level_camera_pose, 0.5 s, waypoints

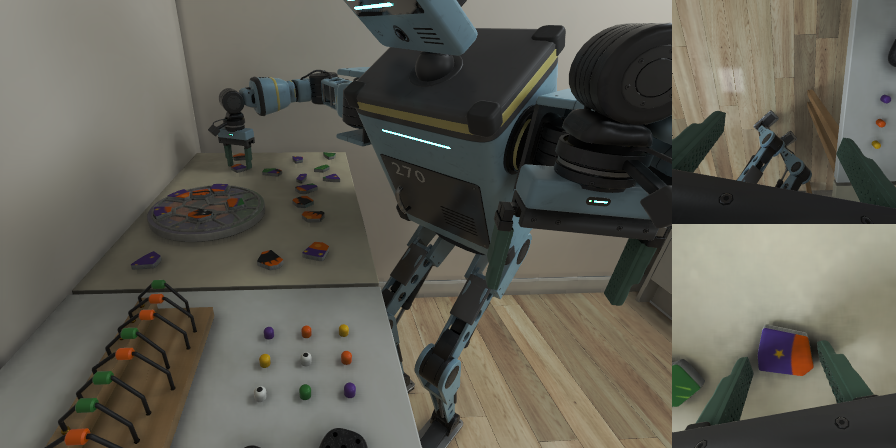R -325 419 1197, 1 100 1, -93 0 36, 64. L 234 238 312, 0 100 0, -98 0 20, 110. Base. Camera 439, 1 48 88, 100 -1 0
R419605549501600501407500536064 L559559328500600500402500520110 B500500500

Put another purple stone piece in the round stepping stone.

R419606549501600500407501536044
